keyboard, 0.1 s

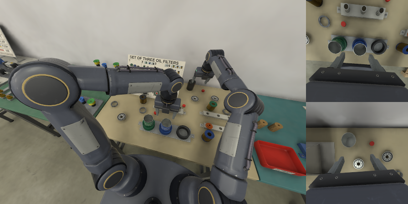R 342 482 600, 4 96 26, 99 0 -16, 81. L 65 455 293, 0 100 1, 97 0 -26, 74. Base. Camera 621, 0 77 64, 100 0 0

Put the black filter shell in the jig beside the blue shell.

R> a5 f4 w17 i3 L> a17 f1 w9 x40
